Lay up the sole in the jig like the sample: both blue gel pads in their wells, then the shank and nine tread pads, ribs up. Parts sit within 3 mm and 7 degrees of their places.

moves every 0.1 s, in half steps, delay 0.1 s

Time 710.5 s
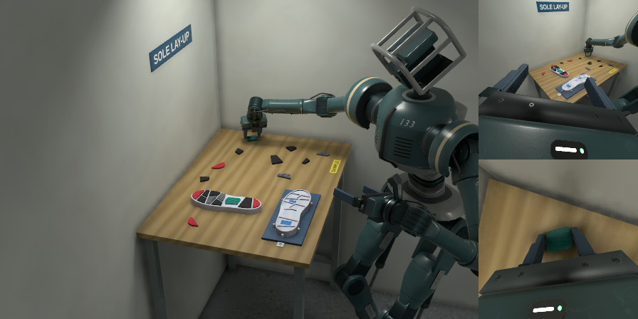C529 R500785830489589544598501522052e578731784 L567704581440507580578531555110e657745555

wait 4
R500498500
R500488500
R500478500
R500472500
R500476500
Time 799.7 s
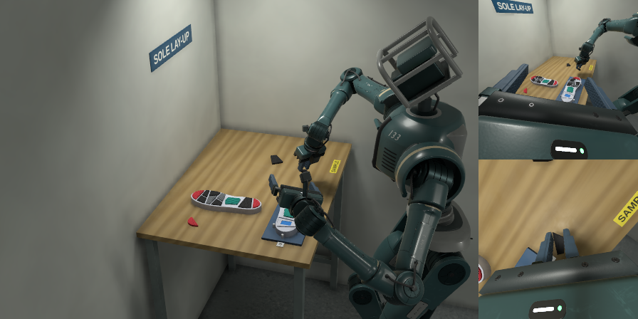C529 R549773729477591535585501553021e601699770 L528704595487507599594531510110e594745528

R489498441500462500500
R488498440500462500500
R488498440500460500500
R488498440500460500500
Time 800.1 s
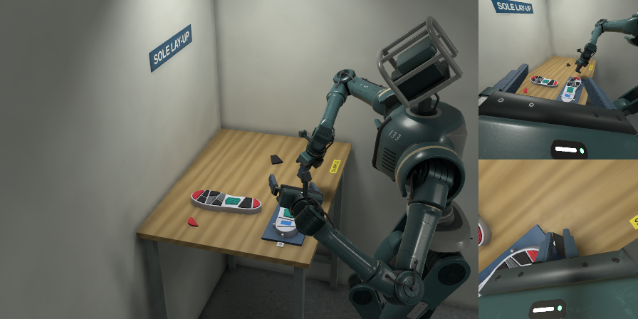C529 R547772716468591528567501574021e594699767 L528704595487507599594531510110e594745528

R488498440498462499500e463494479
R489500441498462499500
R488500443500462500500
R489502444500464500500
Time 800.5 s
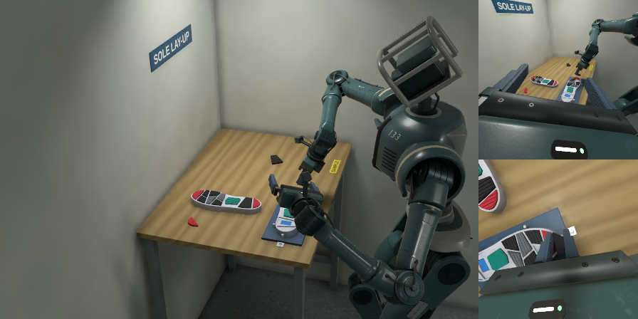C529 R544772704462591518543500590021e586698763 L528704595487507599594531510110e594745528

R490502447500468500500
R492504457500472500500
R494508466500478500500
R496510476500484500500e483496489
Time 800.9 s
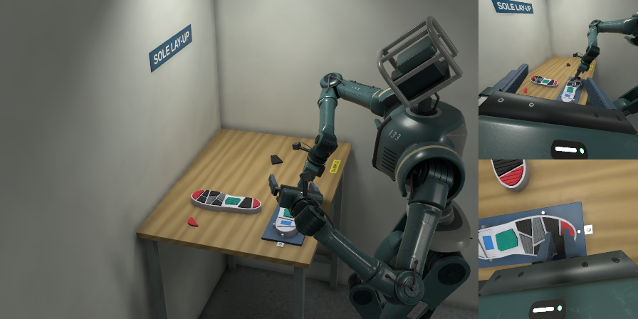C529 R543772694459591509522500598021e580699759 L528704595487507599594531510110e594745528

R499508486e488496493
R500502494500496500500
R500500500
hold
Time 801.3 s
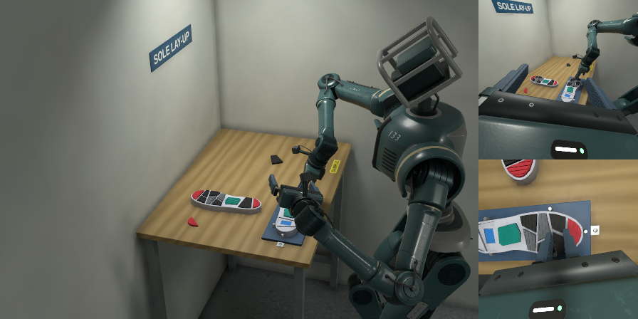C529 R543774691459591507516500599021e577699757 L528704595487507599594531510110e594745528

hold
R498504499497502500500
R498510499496502502500
R500512500
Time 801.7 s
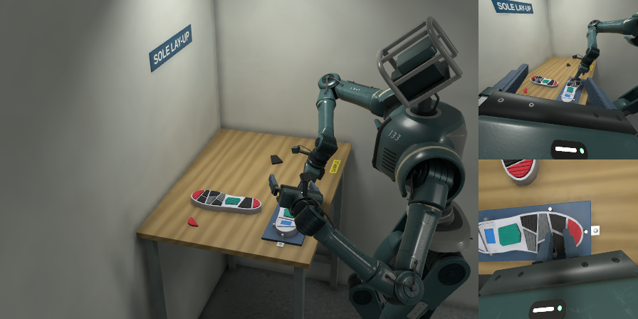C529 R542774691458591506517501599021e578699757 L528704595487507599594531510110e594745528

R501512498
R500508500
R500506500
hold
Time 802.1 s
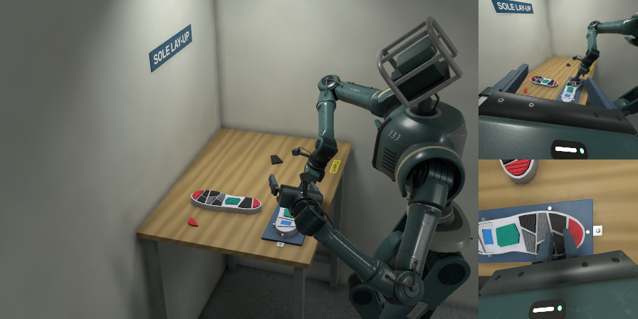C529 R542776691458591506517502599021e578700757 L528704595487507599594531510110e594745528

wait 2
R501502498
hold
R501502498
hold
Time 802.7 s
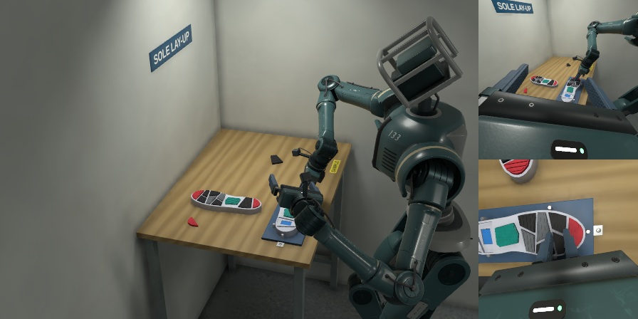C529 R542777691458591506517502599021e578701757 L528704595487507599594531510110e594745528

hold
hold
R502500501500500500510
R502500501500500500505
hold
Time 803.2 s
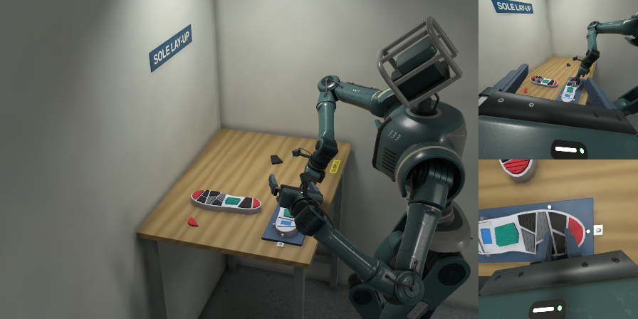C529 R543777691458591506517502599029e578701757 L528704595487507599594531510110e594745528

hold
R497492503
R495476512500498500500
R490470534500496500540
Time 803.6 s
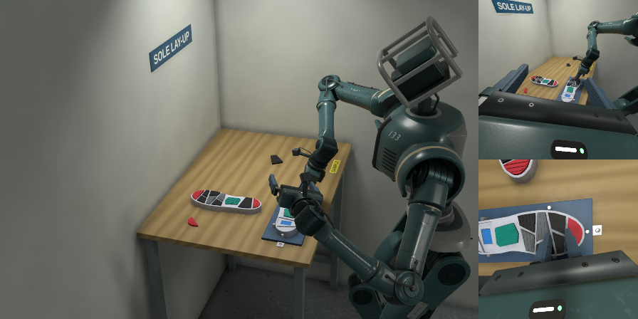C529 R542776691458591506517502599026e578701758 L528704595487507599594531510110e594745528

R483480564500492500540
R478492586500488500540e587486552
R476498597500486500537e594490547
R476502600500486500500e590494539
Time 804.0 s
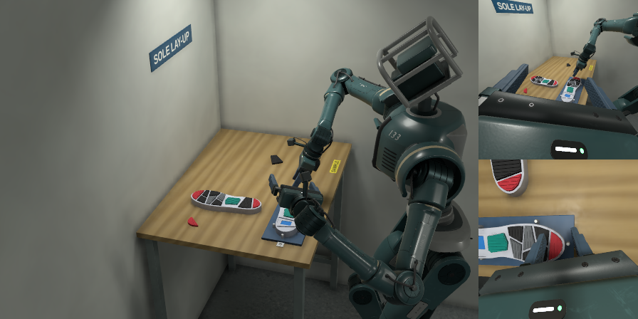C529 R538772705458591503510502599053e591697766 L528704595487507599594531510110e594745528

R475504602500486500500
R475504602502484501500
R475506599502484501500
R475508599502486501500
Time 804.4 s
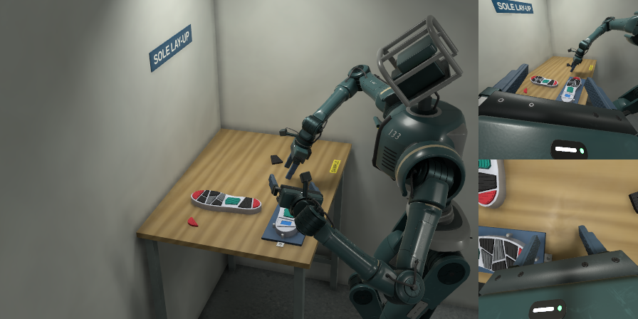C529 R533772726457590499499501600077e609697773 L528704595487507599594531510110e594744528

R475508599500486500500
R476508600500484500500
R475508599502484501500
R476510597502486501500
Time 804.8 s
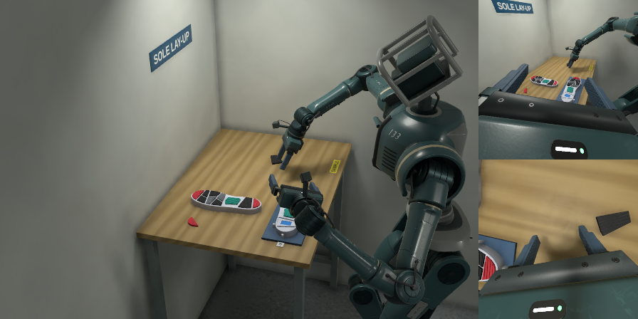C529 R527774748457590494489501599077e616697774 L528704595487507599594531510110e594744528

R477512593502486501500
R478512586502486501500
R481514575500488500500
R484514560500490500500
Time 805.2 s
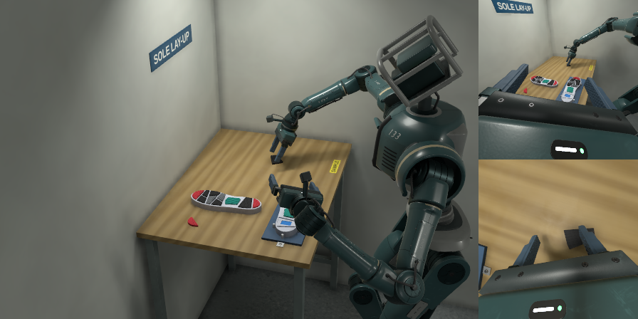C529 R522777767457590491480500598077e615698774 L528704595487507599594531510110e594744528

R488516545502494501500
R493512528502496501500
hold
hold
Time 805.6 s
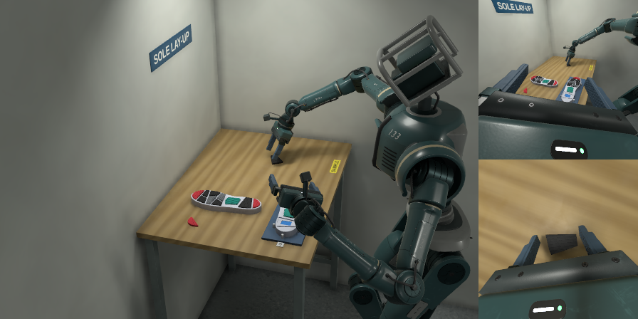C529 R519779775457590489476500597077e611699773 L528704595487507599594531510110e594744528

hold
R499512502
R500524503499500502500
R499528502
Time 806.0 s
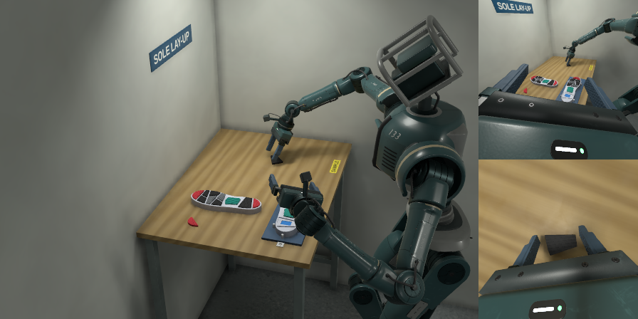C529 R519781775457590489476500597077e611699773 L528704595487507599594531510110e594744528

R500524500
R500514500
hold
hold
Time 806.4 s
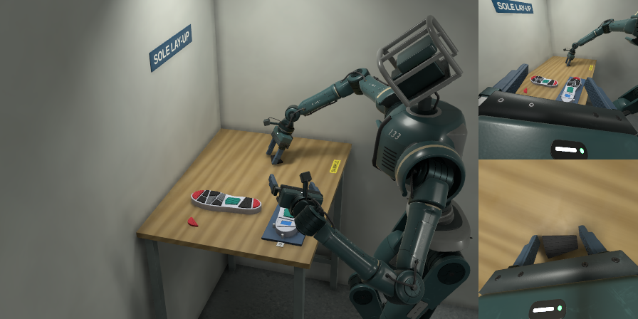C529 R519785775456589489476500597077e609700773 L528704595487507599594531510110e594744528

R500500500500502500485
hold
R500500500500500500500
hold
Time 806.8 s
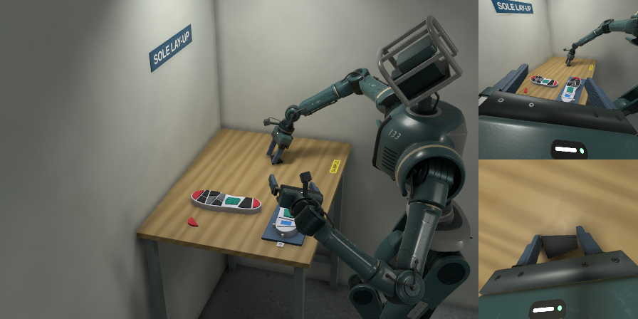C529 R519785775456589489476500597067e609700773 L528704595487507599594531510110e594744528

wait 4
R500498500
R500488500
R500478500
R500472500
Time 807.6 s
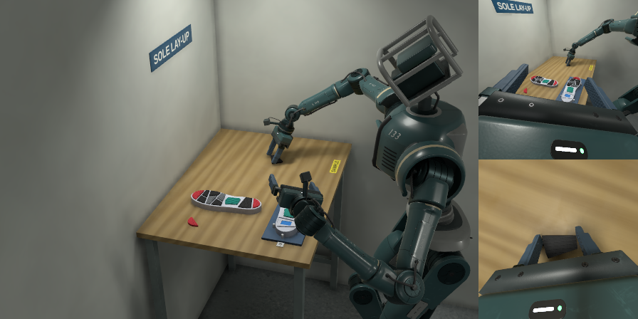C529 R519784775456589489476500597065e609700773 L528704595487507599594531510110e594744528

R500474500
R500484500
hold
hold
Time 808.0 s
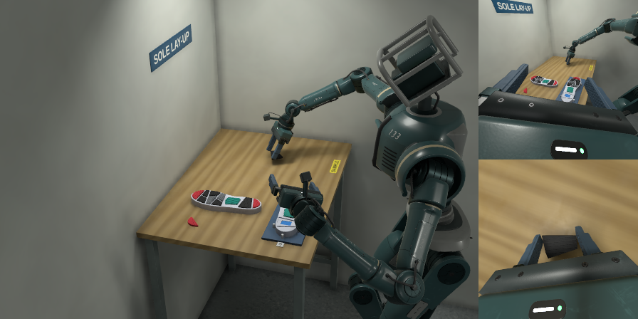C529 R519779775456589489476500597065e611699773 L528704595487507599594531510110e594744528

hold
R500484500
R500468500
R500456500
R500460500
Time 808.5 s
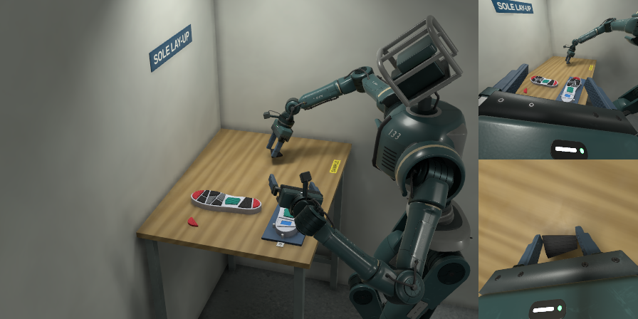C529 R519776775456589489476500597065e613699773 L528704595487507599594531510110e594744528

R500474500
hold
hold
hold
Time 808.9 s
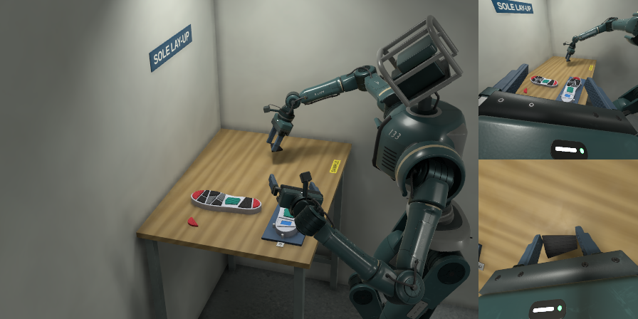C529 R519770775456589489476500597065e615698774 L528704595487507599594531510110e594744528

B500501500
B500504500
B501509499
B502515498
B503520497
